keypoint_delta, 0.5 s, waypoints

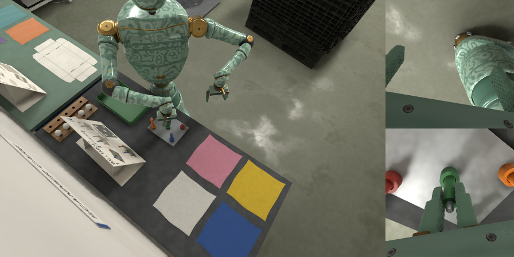R -112 1150 654, -1 100 1, -98 -1 -18, 15. L 199 1127 829, 0 100 0, -99 0 -16, 110. Base. Camera 1227, 3 88 47, 100 -4 0

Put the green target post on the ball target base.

R500509500486501497515501502 L500500500 B500500500
